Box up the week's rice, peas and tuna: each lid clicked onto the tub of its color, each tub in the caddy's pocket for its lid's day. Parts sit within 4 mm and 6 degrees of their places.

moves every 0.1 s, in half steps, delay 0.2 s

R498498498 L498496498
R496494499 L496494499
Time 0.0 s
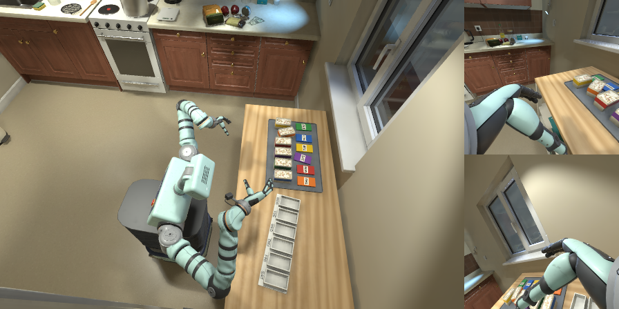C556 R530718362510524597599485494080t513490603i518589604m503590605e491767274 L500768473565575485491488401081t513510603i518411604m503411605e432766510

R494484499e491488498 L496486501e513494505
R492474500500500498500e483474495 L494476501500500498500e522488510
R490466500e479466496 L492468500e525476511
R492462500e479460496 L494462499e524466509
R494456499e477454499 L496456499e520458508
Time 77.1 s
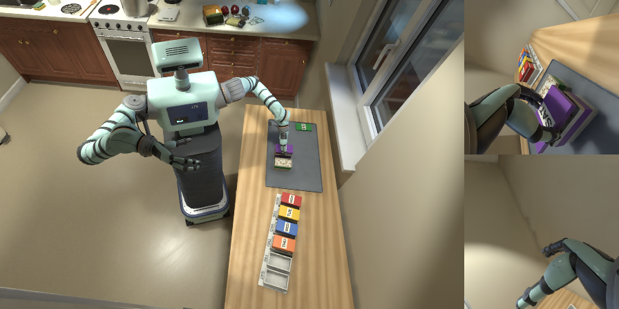C556 R474646349592524530534485407080t513490603i518589604m503590605e373688376 L582794457530596498508499600051t514493605i518429605m503429605e535746542

L500512502
L498512502
L498512500t501463490i499524496
L498514500
L498520500
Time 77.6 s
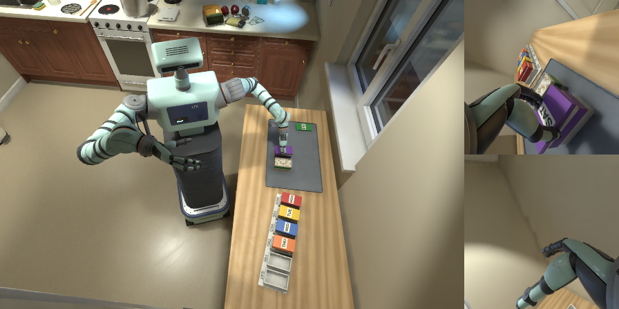C556 R475646349592524530534485407080t513490603i518589604m503590605e373688376 L583799457528596496508502600051t514492605i518429605m503429605e533748541

L500524502
L502526502
hold
L502510502
hold
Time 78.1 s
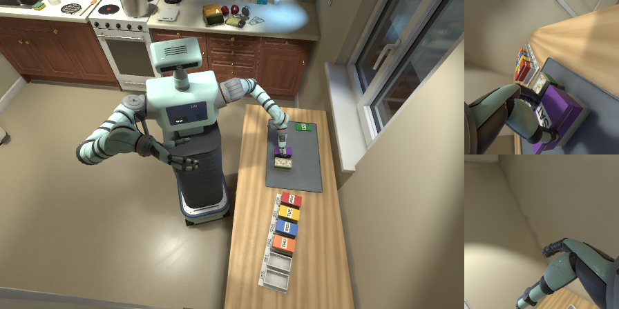C556 R474645349592524530534485407080t513490603i518589604m503590605e373688376 L582802457529596496507502600051t511493604i517430605m503429605e532750540

hold
L504482499
L505450497e516478507
L510424490500496500500e526470507
L513410483500492500500e539464502
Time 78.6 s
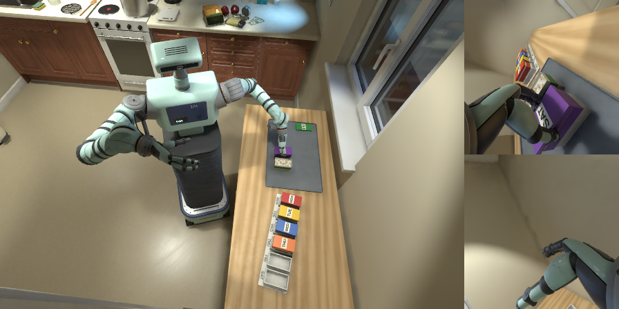C556 R474646349592524530534485407080t513490603i518589604m503590605e373688376 L582800457528596496508502600051t512493604i518429605m503429605e533749541

L518410470500490500500
L530418455500488498500
L543438442500486498500
L555456432500484500500
L561474426500484500500e571500428
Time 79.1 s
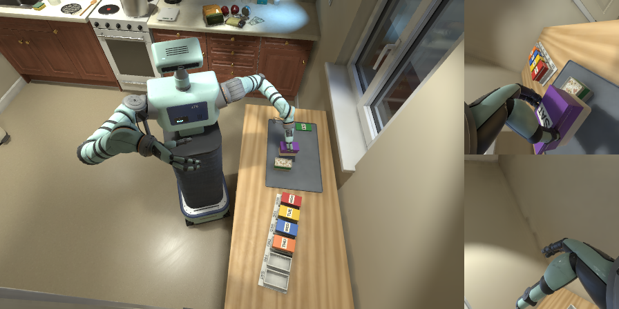C556 R474645349592524529534485407080t513490603i518589604m503590605e373688376 L588779450528596499500502600051t513493604i518429605m503429605e545740539

L562486422500486498500e562508422
L562494422498486498500
L560498424498486498500
L555502430500488498500
L548508437500488498500t502462490m501513498
